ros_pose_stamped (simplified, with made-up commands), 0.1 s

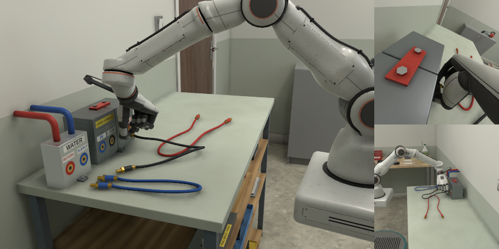R 757 52 41, 22 1 -98, 6 -100 0, 0, tips 20 52 154, 26 80 157, 9 64 89, -15 60 80, -31 59 72. Base. Camera 82 892 442, 45 -83 -32, -88 -47 -2
pose: {position: {x: 0.7572, y: 0.0519, z: 0.0409}, orientation: {x: -0.994, y: -0.028, z: -0.109, w: 0.002}}
gripper: {position: 0.0000}
thumb: {thumb_x: 0.0205, thumb_y: 0.0520, thumb_z: 0.1539}
index: {index_x: 0.0258, index_y: 0.0801, index_z: 0.1571}
middle: {middle_x: 0.0091, middle_y: 0.0637, middle_z: 0.0891}
ring: {ring_x: -0.0145, ring_y: 0.0602, ring_z: 0.0798}
little: {little_x: -0.0312, little_y: 0.0594, little_z: 0.0725}
base: {forward: 0.0000, left: 0.0000, turn_left: 0.000}

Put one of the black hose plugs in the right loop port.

pose: {position: {x: 0.7657, y: 0.0534, z: 0.0431}, orientation: {x: -0.993, y: -0.023, z: -0.113, w: 0.001}}
thumb: {thumb_x: 0.0292, thumb_y: 0.0812, thumb_z: 0.1371}
index: {index_x: 0.0320, index_y: 0.0517, index_z: 0.1373}
middle: {middle_x: 0.0091, middle_y: 0.0638, middle_z: 0.0891}
ring: {ring_x: -0.0149, ring_y: 0.0605, ring_z: 0.0793}
little: {little_x: -0.0304, little_y: 0.0588, little_z: 0.0725}
